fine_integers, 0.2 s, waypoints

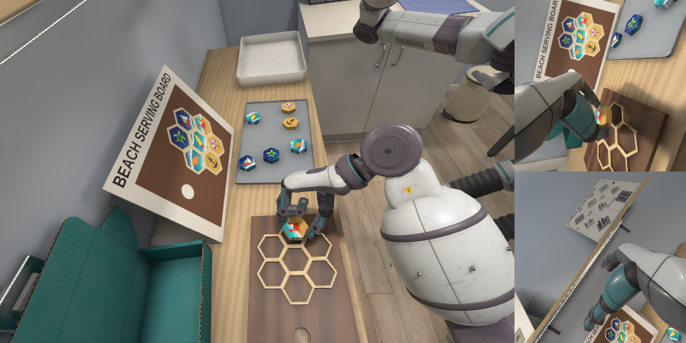R 679 -237 489, 74 67 3, 66 -74 11, 119, tips 21 -14 152, 30 130 154, 6 130 155. L 743 238 76, 25 45 -86, -88 48 0, 28, tips 21 -25 153, 22 -90 155, 9 -55 79. Camera 771 471 571, 10 -61 -78, -99 -2 -11
67945,-23707,48921,-17603,-7849,-18850,11900,2125,-1354,15192,2996,12956,15362,572,13024,15452,74298,23757,7596,-13477,22785,3712,2756,2149,-2460,15297,2192,-8994,15457,877,-5518,7887

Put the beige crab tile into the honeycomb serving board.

67936,-23717,48935,-17602,-7853,-18857,11900,2125,-1353,15192,2996,12954,15362,572,13023,15453,74616,23313,5940,-13472,22792,3715,1218,2156,-3433,15208,2290,-8041,15368,879,-5526,7888
